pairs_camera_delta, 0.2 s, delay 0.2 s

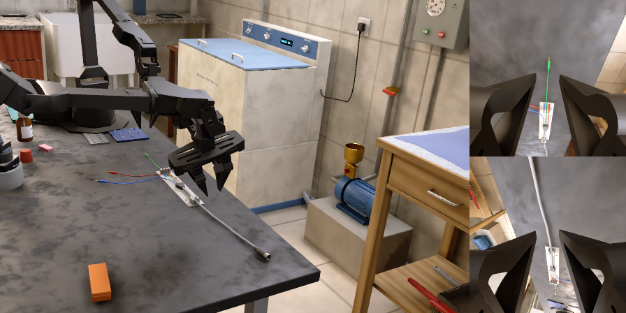R -47 63 1027, 6 78 62, -87 35 -35, 28. L -247 -89 1388, -4 96 28, 87 -10 49, 28. Camera 1346, 7 -92 -37

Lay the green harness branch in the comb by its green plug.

R: position x=+4 y=+0 z=-19 rotation rx=+0.0 ry=+0.0 rz=+0.1 grip=-1 | L: position x=-30 y=-43 z=+25 rotation rx=-0.2 ry=-0.1 rz=-0.4 grip=-1
